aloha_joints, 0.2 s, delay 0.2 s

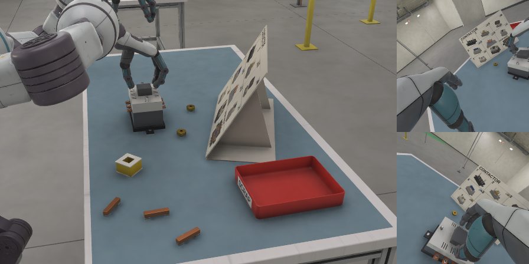R joints 142 5 -89 109 69 -83 86, 592 283 134, 0 1 -100, 93 36 0, 55, tips 21 20 153, 33 95 155, 9 96 154. L joints 24 71 63 115 84 -107 8, 465 627 240, 0 0 -100, -100 0 0, 119, tips 21 14 152, 30 -130 154, 6 -130 154. Torso joints 288. Base. Camera 949 -972 676, -13 86 -49, 99 15 0
[0.423, 1.233, 1.108, 2.014, 1.464, -1.872, 0.144, 1.00, 0.021, 0.014, 0.152, 0.030, -0.130, 0.154, 0.006, -0.130, 0.154, 2.476, 0.089, -1.556, 1.894, 1.200, -1.441, 1.495, 0.46, 0.021, 0.020, 0.153, 0.033, 0.095, 0.155, 0.009, 0.096, 0.154, 0.288, 0.000, 0.000, 0.000]

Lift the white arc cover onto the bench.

[0.424, 1.234, 1.109, 2.014, 1.465, -1.873, 0.144, 1.00, 0.021, 0.013, 0.152, 0.030, -0.130, 0.154, 0.006, -0.130, 0.154, 2.469, 0.086, -1.582, 1.903, 1.182, -1.423, 1.515, 0.47, 0.021, 0.020, 0.153, 0.033, 0.095, 0.155, 0.009, 0.096, 0.154, 0.287, 0.000, 0.000, 0.000]
